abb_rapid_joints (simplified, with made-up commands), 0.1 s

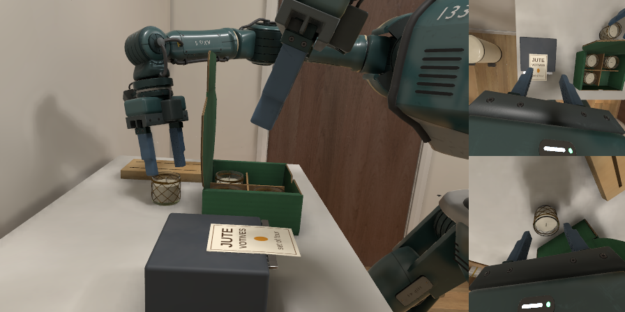R joints 94 10 -101 58 -69 86 -104, 538 -33 71, -18 11 -98, -50 -87 -1, 65. L joints 118 66 -95 131 -84 86 -125, 384 228 206, 34 -7 -94, -18 -98 1, 53. Torso joints 313. Base. Camera 418 572 243, -1 -97 -24, -100 -1 5
T_ROB_R: MoveAbsJ [94.1,9.7,-101.3,57.8,-68.6,85.8,-104.0], v10, fine, tool0;
T_ROB_R: g_MoveTo 64.9;
T_ROB_L: MoveAbsJ [117.6,66.4,-94.8,131.4,-84.4,86.2,-124.8], v10, fine, tool0;
T_ROB_L: g_MoveTo 53.5;
Set_torso [313.2];
Set_base [0.0,0.0,0.0];

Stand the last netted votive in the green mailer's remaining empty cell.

T_ROB_R: MoveAbsJ [93.1,9.5,-103.2,57.6,-68.2,83.6,-104.6], v150, fine, tool0;
T_ROB_L: MoveAbsJ [117.5,66.4,-94.8,131.4,-84.5,86.2,-124.8], v10, fine, tool0;
Set_base [0.1,0.0,0.0];
